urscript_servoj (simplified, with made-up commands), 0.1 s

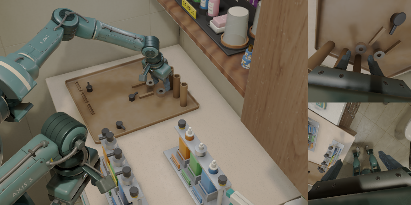R joints 119 15 -92 87 118 -97 74, 416 -9 353, 0 0 -100, 0 -100 0, 110. L joints 69 98 -95 73 89 -56 -133, 287 732 57, 9 24 -97, -93 38 0, 51. Torso joints 464. Base. Camera 750 -380 1063, -30 67 -67, 92 39 -2
right: servoj([2.0810, 0.2599, -1.6054, 1.5266, 2.0608, -1.6863, 1.2870])
right: rq_move(0)
left: servoj([1.2059, 1.7047, -1.6585, 1.2776, 1.5465, -0.9692, -2.3211])
left: rq_move(137)
set_torso([0.464])
set_base([0.000, 0.000, 0.0000])

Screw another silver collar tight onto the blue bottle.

right: servoj([2.0808, 0.2590, -1.6056, 1.5252, 2.0607, -1.6866, 1.2865])
left: servoj([1.1934, 1.6936, -1.6750, 1.2652, 1.5566, -0.9444, -2.3131])
set_base([0.000, 0.000, -0.0003])
